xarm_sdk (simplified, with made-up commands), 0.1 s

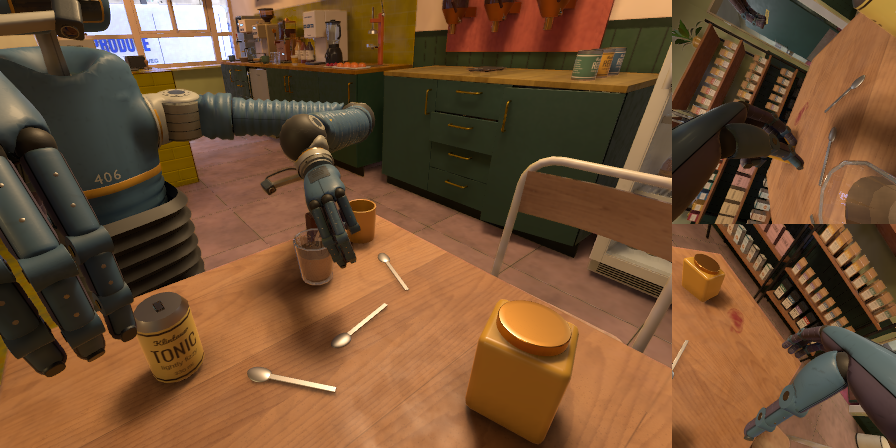R 810 -206 1091, 0 0 -100, 100 0 0, 116, tips 15 -27 139, 23 111 142, 6 111 142, -11 111 137. L 775 126 919, 51 -2 -86, -64 66 -39, 17, tips 15 -26 144, 24 -58 142, 7 -58 142, -9 -32 70. Camera 1069 -223 1225, -58 66 -48, 76 65 -4
right.set_servo_cartesian([810.2, -205.5, 1091.1, -179.9, 0.2, 89.9])
right.set_gripper_position(850)
right.move_thumb(15.0, -27.0, 138.7)
right.move_index(23.1, 110.7, 142.2)
right.move_middle(6.1, 111.0, 142.1)
right.move_ring(-10.6, 111.5, 137.5)
left.set_servo_cartesian([774.9, 125.8, 919.2, -155.6, 18.7, -127.9])
left.set_gripper_position(127)
left.move_thumb(14.8, -25.7, 144.3)
left.move_index(23.6, -58.1, 142.1)
left.move_middle(6.5, -58.0, 141.6)
left.move_ring(-9.0, -31.7, 70.3)

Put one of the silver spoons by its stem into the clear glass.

right.set_servo_cartesian([810.3, -205.6, 1090.6, -180.0, 0.2, 90.0])
left.set_servo_cartesian([786.3, 118.8, 908.1, -158.0, 13.3, -121.6])
left.set_gripper_position(125)
left.move_thumb(14.7, -25.0, 143.9)
left.move_index(24.0, -58.0, 142.7)
left.move_middle(6.6, -58.1, 141.6)
left.move_ring(-9.0, -31.7, 70.4)
